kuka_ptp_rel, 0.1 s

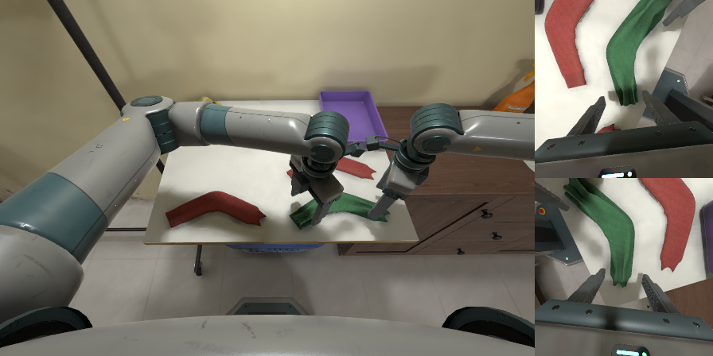R joints 82 62 -99 133 -105 81 -170, 430 -298 887, 0 -1 -100, 89 -46 1, 86. L joints 71 3 -88 112 73 -98 46, 411 -102 886, 0 0 -100, -88 -48 0, 87. Torso joints 731. Base. Head 0 56. Camera 126 -3 1444, 56 0 -83, 0 -100 0

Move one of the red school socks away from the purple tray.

R: PTP_REL {A1 0.06, A2 -0.20, A3 0.07, A4 -0.51, A5 0.17, A6 -0.03, A7 -0.32}
L: PTP_REL {A1 0.08, A2 0.08, A3 0.06, A4 -0.33, A5 0.04, A6 0.09, A7 -0.40}
